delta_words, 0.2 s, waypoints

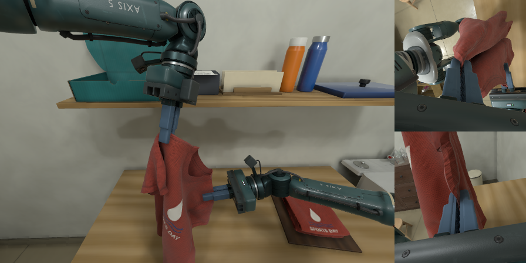R 27 361 293, -99 15 -8, -8 -2 100, 3. L -61 152 263, -19 92 -35, 45 39 80, 3. Base. Head 0 28. Camera 1443, 0 47 88, 100 0 0

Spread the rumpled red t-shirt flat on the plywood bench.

R right 8 up 9 near 1 tipaway 1 cw 1 tipright 6 close 3 L left 5 down 2 away 2 tipaway 2 ccw 4 tipright 2 open 3 B500500500
